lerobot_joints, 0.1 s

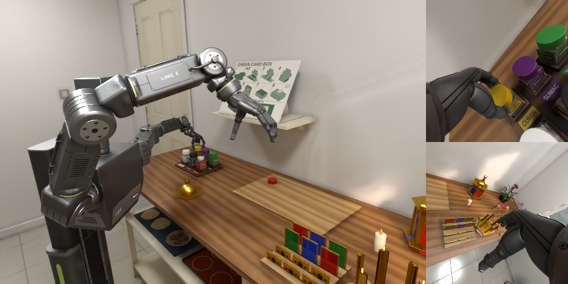R joints 151 16 -130 66 126 -73 36, 568 -107 1299, 0 0 -100, 100 0 0, 81, tips 13 -10 103, 18 89 104, 3 90 105, -11 90 102, -24 88 86. L joints 91 110 -90 42 110 -59 -37, 155 840 952, -1 0 -100, -80 -61 1, 44, tips 13 -10 104, 20 -67 105, 5 -66 105, -8 -34 49, -19 -34 44. Torso joints 672. Base. Camera 619 -786 1491, -21 93 -29, 98 20 -5
{"right_j1.pos": 150.8, "right_j2.pos": 15.5, "right_j3.pos": -129.8, "right_j4.pos": 65.6, "right_j5.pos": 126.0, "right_j6.pos": -72.7, "right_j7.pos": 36.3, "right_grip.pos": 100, "right_thumb_x.pos": 12.6, "right_thumb_y.pos": -10.4, "right_thumb_z.pos": 103.3, "right_index_x.pos": 17.7, "right_index_y.pos": 89.0, "right_index_z.pos": 104.3, "right_middle_x.pos": 3.3, "right_middle_y.pos": 89.6, "right_middle_z.pos": 105.3, "right_ring_x.pos": -10.5, "right_ring_y.pos": 89.9, "right_ring_z.pos": 102.2, "right_little_x.pos": -23.7, "right_little_y.pos": 87.9, "right_little_z.pos": 85.8, "left_j1.pos": 90.5, "left_j2.pos": 110.3, "left_j3.pos": -90.1, "left_j4.pos": 42.0, "left_j5.pos": 110.1, "left_j6.pos": -59.3, "left_j7.pos": -36.9, "left_grip.pos": 55, "left_thumb_x.pos": 13.3, "left_thumb_y.pos": -9.7, "left_thumb_z.pos": 104.4, "left_index_x.pos": 20.1, "left_index_y.pos": -66.6, "left_index_z.pos": 105.3, "left_middle_x.pos": 5.0, "left_middle_y.pos": -66.4, "left_middle_z.pos": 105.2, "left_ring_x.pos": -8.3, "left_ring_y.pos": -33.7, "left_ring_z.pos": 49.0, "left_little_x.pos": -18.6, "left_little_y.pos": -34.1, "left_little_z.pos": 44.2, "t1.pos": 672.1, "forward.pos": 0.0, "left.pos": 0.0, "turn_left.pos": 0.0}

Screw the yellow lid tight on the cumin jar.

{"right_j1.pos": 150.8, "right_j2.pos": 15.6, "right_j3.pos": -129.8, "right_j4.pos": 65.7, "right_j5.pos": 126.0, "right_j6.pos": -72.7, "right_j7.pos": 36.3, "right_grip.pos": 100, "right_thumb_x.pos": 12.5, "right_thumb_y.pos": -10.3, "right_thumb_z.pos": 103.3, "right_index_x.pos": 17.8, "right_index_y.pos": 89.0, "right_index_z.pos": 104.3, "right_middle_x.pos": 3.3, "right_middle_y.pos": 89.6, "right_middle_z.pos": 105.3, "right_ring_x.pos": -10.6, "right_ring_y.pos": 89.9, "right_ring_z.pos": 102.2, "right_little_x.pos": -23.7, "right_little_y.pos": 87.8, "right_little_z.pos": 85.8, "left_j1.pos": 76.5, "left_j2.pos": 115.6, "left_j3.pos": -88.4, "left_j4.pos": 58.9, "left_j5.pos": 96.1, "left_j6.pos": -47.8, "left_j7.pos": 6.8, "left_grip.pos": 59, "left_thumb_x.pos": 13.4, "left_thumb_y.pos": -8.3, "left_thumb_z.pos": 104.5, "left_index_x.pos": 20.1, "left_index_y.pos": -68.1, "left_index_z.pos": 105.4, "left_middle_x.pos": 4.9, "left_middle_y.pos": -67.9, "left_middle_z.pos": 105.2, "left_ring_x.pos": -8.4, "left_ring_y.pos": -34.1, "left_ring_z.pos": 49.5, "left_little_x.pos": -17.9, "left_little_y.pos": -34.2, "left_little_z.pos": 43.9, "t1.pos": 672.1, "forward.pos": 0.0, "left.pos": 0.1, "turn_left.pos": 0.0}
